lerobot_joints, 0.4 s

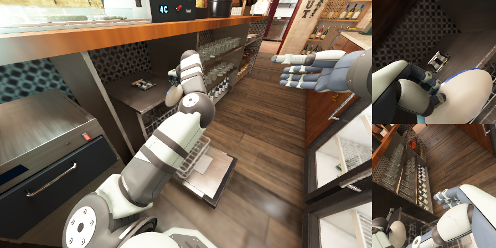R joints 147 30 90 101 55 -8 68, 462 46 1057, 23 96 -18, 86 -29 -42, 81, tips 13 -10 103, 18 89 104, 3 90 105, -11 90 102. L joints 117 -13 -81 58 -40 -41 96, 614 481 848, 14 28 -95, -14 -94 -30, 0, tips 13 -32 102, 20 -42 105, 5 -41 105, -9 -37 47. Torso joints 401. Camera 121 49 1141, 60 44 -67, 59 -81 0
{"right_j1.pos": 146.8, "right_j2.pos": 29.9, "right_j3.pos": 90.0, "right_j4.pos": 101.2, "right_j5.pos": 54.6, "right_j6.pos": -8.1, "right_j7.pos": 68.4, "right_grip.pos": 100, "right_thumb_x.pos": 12.5, "right_thumb_y.pos": -10.3, "right_thumb_z.pos": 103.3, "right_index_x.pos": 17.8, "right_index_y.pos": 89.0, "right_index_z.pos": 104.3, "right_middle_x.pos": 3.3, "right_middle_y.pos": 89.6, "right_middle_z.pos": 105.3, "right_ring_x.pos": -10.6, "right_ring_y.pos": 89.9, "right_ring_z.pos": 102.2, "left_j1.pos": 116.9, "left_j2.pos": -12.8, "left_j3.pos": -81.3, "left_j4.pos": 58.1, "left_j5.pos": -40.3, "left_j6.pos": -41.2, "left_j7.pos": 95.9, "left_grip.pos": 0, "left_thumb_x.pos": 13.0, "left_thumb_y.pos": -32.4, "left_thumb_z.pos": 101.9, "left_index_x.pos": 20.1, "left_index_y.pos": -41.7, "left_index_z.pos": 104.7, "left_middle_x.pos": 4.7, "left_middle_y.pos": -41.2, "left_middle_z.pos": 104.9, "left_ring_x.pos": -8.7, "left_ring_y.pos": -36.6, "left_ring_z.pos": 46.7, "t1.pos": 400.5}

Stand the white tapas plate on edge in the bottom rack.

{"right_j1.pos": 146.8, "right_j2.pos": 30.0, "right_j3.pos": 90.0, "right_j4.pos": 101.4, "right_j5.pos": 54.6, "right_j6.pos": -8.0, "right_j7.pos": 68.5, "right_grip.pos": 100, "right_thumb_x.pos": 12.5, "right_thumb_y.pos": -10.3, "right_thumb_z.pos": 103.3, "right_index_x.pos": 17.8, "right_index_y.pos": 89.0, "right_index_z.pos": 104.3, "right_middle_x.pos": 3.3, "right_middle_y.pos": 89.6, "right_middle_z.pos": 105.3, "right_ring_x.pos": -10.6, "right_ring_y.pos": 89.9, "right_ring_z.pos": 102.2, "left_j1.pos": 117.1, "left_j2.pos": -9.6, "left_j3.pos": -73.3, "left_j4.pos": 65.7, "left_j5.pos": -46.3, "left_j6.pos": -35.1, "left_j7.pos": 101.6, "left_grip.pos": 0, "left_thumb_x.pos": 15.2, "left_thumb_y.pos": -52.6, "left_thumb_z.pos": 92.4, "left_index_x.pos": 15.1, "left_index_y.pos": -26.6, "left_index_z.pos": 96.7, "left_middle_x.pos": 3.8, "left_middle_y.pos": -26.7, "left_middle_z.pos": 94.4, "left_ring_x.pos": -8.7, "left_ring_y.pos": -36.2, "left_ring_z.pos": 47.0, "t1.pos": 401.0}
